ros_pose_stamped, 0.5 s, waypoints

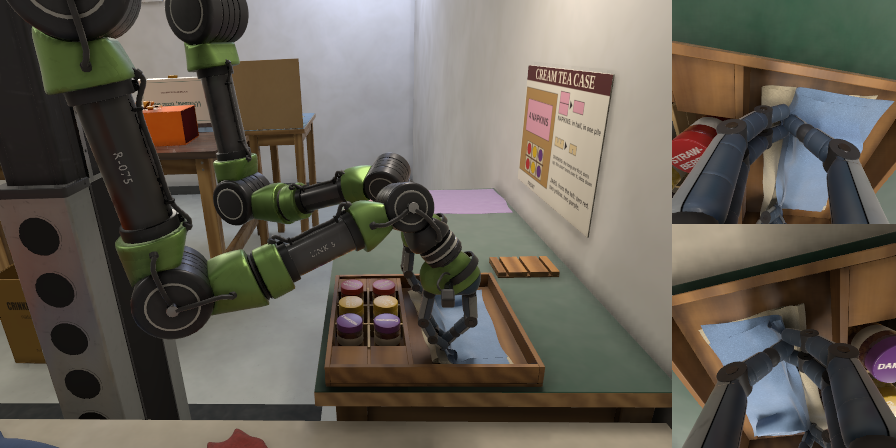R 506 -107 40, 0 -1 -100, -99 11 0, 0, tips 0 1 143, 12 6 145, -12 4 146. L 490 73 37, 0 -1 -100, 100 7 0, 0, tips 0 8 145, 12 -3 147, -12 -1 146. Base. Camera 381 -751 487, -7 93 -35, 100 5 -5
right_pose: {position: {x: 0.5063, y: -0.1071, z: 0.0401}, orientation: {x: 0.667, y: -0.745, z: 0.003, w: 0.001}}
right_gripper: {position: 0.0000}
right_thumb: {thumb_x: 0.0000, thumb_y: 0.0014, thumb_z: 0.1430}
right_index: {index_x: 0.0115, index_y: 0.0063, index_z: 0.1453}
right_middle: {middle_x: -0.0115, middle_y: 0.0037, middle_z: 0.1461}
left_pose: {position: {x: 0.4902, y: 0.0731, z: 0.0369}, orientation: {x: 0.683, y: 0.730, z: -0.004, w: 0.002}}
left_gripper: {position: 0.0000}
left_thumb: {thumb_x: 0.0000, thumb_y: 0.0082, thumb_z: 0.1455}
left_index: {index_x: 0.0115, index_y: -0.0029, index_z: 0.1467}
left_middle: {middle_x: -0.0115, middle_y: -0.0012, middle_z: 0.1461}
base: {forward: 0.0000, left: 0.0000, turn_left: 0.000}

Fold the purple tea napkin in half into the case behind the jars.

right_gripper: {position: 0.0248}
right_thumb: {thumb_x: 0.0000, thumb_y: -0.0215, thumb_z: 0.1452}
right_index: {index_x: 0.0115, index_y: 0.0203, index_z: 0.1463}
right_middle: {middle_x: -0.0115, middle_y: 0.0197, middle_z: 0.1461}
left_gripper: {position: 0.0236}
left_thumb: {thumb_x: 0.0000, thumb_y: 0.0207, thumb_z: 0.1456}
left_index: {index_x: 0.0115, index_y: -0.0201, index_z: 0.1462}
left_middle: {middle_x: -0.0115, middle_y: -0.0200, middle_z: 0.1467}
base: {forward: 0.0000, left: 0.0002, turn_left: 0.000}
